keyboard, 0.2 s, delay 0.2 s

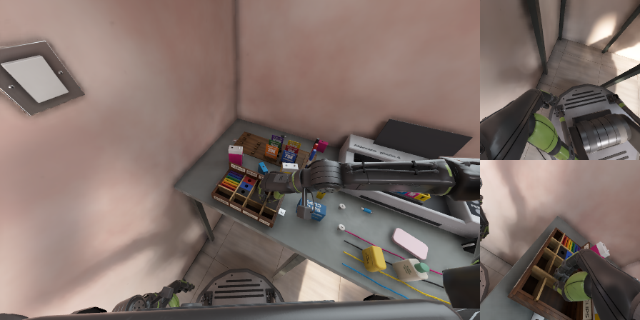R 93 497 271, -7 100 3, -88 -8 47, 0, tips 15 42 124, 23 54 125, 6 54 125, -10 42 56, -22 42 51. L -190 787 4, 56 74 -38, 11 -52 -85, 96, tips 15 12 123, 21 -106 124, 4 -106 125, -13 -107 122, -28 -104 102. Base. Head -2 48. Camera 1342, 0 74 67, 100 0 0

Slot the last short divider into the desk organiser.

R> thumb -4 -21 18 index 2 12 8 middle 1 12 9
